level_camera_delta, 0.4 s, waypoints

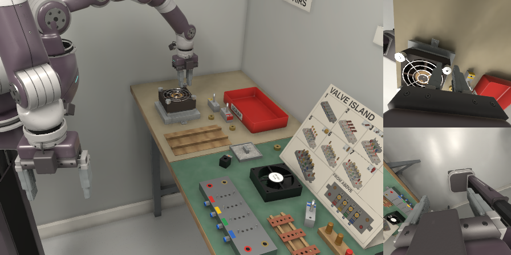R -242 500 535, 0 100 0, -100 0 -7, 94. L -13 696 1401, 0 100 0, 89 0 45, 27. Base. Camera 799, 1 55 84, 100 -2 0

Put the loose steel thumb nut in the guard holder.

R500500500 L500500500501606500500 B500500500
